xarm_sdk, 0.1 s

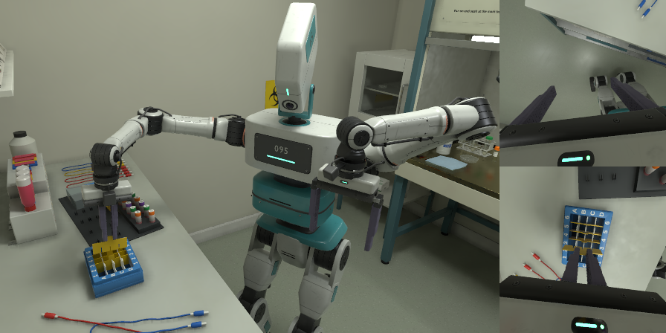R 552 -351 144, 8 -4 -100, -89 44 -9, 16. L 342 278 280, 0 0 -100, 0 -100 0, 128. Base. Camera 1074 496 781, -76 -50 -41, -56 83 2
right.set_servo_cartesian([552.4, -351.4, 144.1, -175.0, 0.0, -116.2])
right.set_gripper_position(104)
left.set_servo_cartesian([342.2, 277.7, 279.7, -180.0, 0.0, 0.0])
left.set_gripper_position(850)
base.move(0.0, 0.0, 0.0)

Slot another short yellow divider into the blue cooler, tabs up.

right.set_servo_cartesian([559.4, -338.4, 134.1, -175.0, -0.1, -115.5])
right.set_gripper_position(0)
left.set_servo_cartesian([342.0, 277.5, 279.7, -180.0, 0.0, 0.0])
